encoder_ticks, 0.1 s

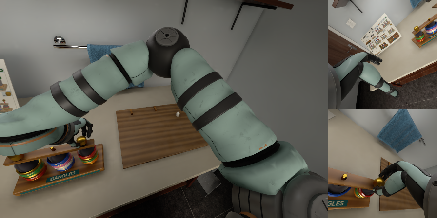R joints 124 31 -102 101 -132 109 -78, 507 -21 141, 0 0 -100, 73 -68 0, 30, tips 12 18 105, 18 61 105, 4 60 105. L joints -25 84 80 131 134 -111 68, 337 401 306, 0 0 -100, -100 0 0, 81, tips 13 10 103, 18 -89 104, 3 -90 105. Torso joints 162. Base. Head -37 31. Camera 187 -51 523, 55 -51 -66, -58 -80 14
3460,2397,890,3195,543,3286,1162,30,12,18,105,18,61,105,4,60,105,1762,3002,2954,3543,3568,784,2827,81,13,10,103,18,-89,104,3,-90,105,162,0,0,2048,1630,2400

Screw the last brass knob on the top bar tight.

3443,2490,896,3314,478,3105,1029,30,12,18,105,18,61,105,4,60,105,1762,3003,2954,3543,3567,784,2828,81,13,10,103,18,-89,104,3,-90,105,162,0,0,2048,1631,2401
